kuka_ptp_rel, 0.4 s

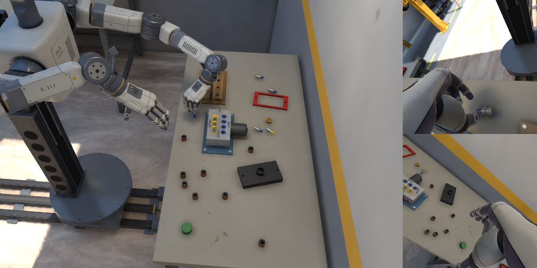R joints -8 122 27 116 102 -61 42, 488 -320 371, 0 0 -100, 100 0 0, 96, tips 15 -12 123, 21 106 124, 4 106 125, -13 107 122, -28 104 102. L joints 76 9 -84 43 114 -93 -109, 584 40 51, 1 -3 -100, 78 63 -1, 12, tips 15 -28 124, 15 -66 125, 6 -43 74, -10 -41 66, -21 -39 60. Torso joints 719. Base. Camera 704 -996 1144, -5 63 -77, 100 8 0

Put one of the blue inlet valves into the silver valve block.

R: PTP_REL {A1 0.07, A2 -0.42, A3 -0.32, A4 0.12, A5 -0.31, A6 0.10, A7 -0.10}
L: PTP_REL {A1 -1.93, A2 15.41, A3 -0.90, A4 26.79, A5 -6.87, A6 30.12, A7 47.16}
L: GRIP(12.0)
SET_torso({t1 1.7})
